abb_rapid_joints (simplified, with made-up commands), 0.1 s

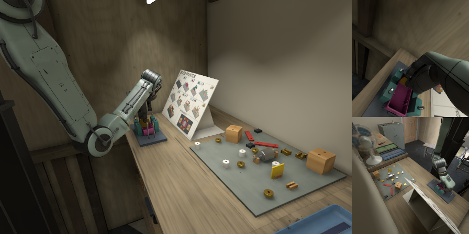R joints -52 11 108 33 -93 -44, 282 465 903, -5 5 -100, -28 96 6, 0, tips 19 47 148, 31 65 150, 8 65 149, -13 51 68. Torso joints 668. Base. Camera 383 -501 1277, 6 93 -37, 99 -9 -7
MoveAbsJ [-52.1,11.1,108.0,32.7,-93.3,-44.0], v10, fine, tool0;
g_MoveTo 0.0;
Set_thumb [19.4,47.3,147.7];
Set_index [30.9,65.1,149.5];
Set_middle [7.9,65.3,149.4];
Set_ring [-13.5,51.4,67.6];
Set_torso [668.5];
Set_base [0.0,0.0,0.0];

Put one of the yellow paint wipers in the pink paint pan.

MoveAbsJ [-52.2,10.8,107.5,32.6,-92.6,-44.4], v30, fine, tool0;
Set_thumb [20.4,62.1,142.9];
Set_index [28.8,57.2,147.3];
Set_middle [7.1,57.6,146.2];
Set_ring [-13.4,50.6,68.1];
